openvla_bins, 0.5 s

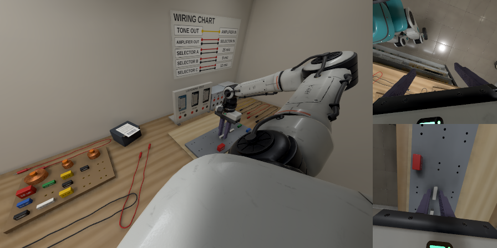R 210 64 719, 0 82 57, -60 -46 66, 26. L -324 347 -122, 0 82 57, -43 51 -74, 128. Base. Head -64 35. Camera 1358, 0 -82 -57

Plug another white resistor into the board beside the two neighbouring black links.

128 126 126 128 128 128 0 128 128 128 128 128 128 255 128 128 128 128 128
